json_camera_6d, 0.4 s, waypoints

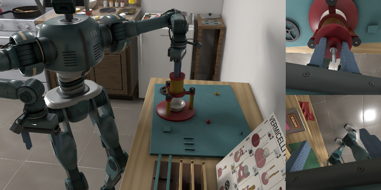R -325 170 897, 0 87 49, -99 -6 12, 96. L 158 -103 1239, 2 87 50, -35 48 -81, 27. Base. Camera 1608, -1 -86 -50
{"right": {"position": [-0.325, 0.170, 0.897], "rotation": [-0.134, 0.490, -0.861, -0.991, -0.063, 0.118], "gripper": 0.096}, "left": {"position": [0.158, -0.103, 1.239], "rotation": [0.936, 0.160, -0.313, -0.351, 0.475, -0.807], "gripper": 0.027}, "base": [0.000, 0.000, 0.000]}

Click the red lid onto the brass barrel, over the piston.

{"right": {"position": [-0.325, 0.171, 0.897], "rotation": [-0.134, 0.490, -0.861, -0.991, -0.063, 0.118], "gripper": 0.096}, "left": {"position": [0.158, -0.105, 1.238], "rotation": [0.933, 0.164, -0.320, -0.359, 0.474, -0.804], "gripper": 0.040}, "base": [0.000, 0.000, 0.000]}
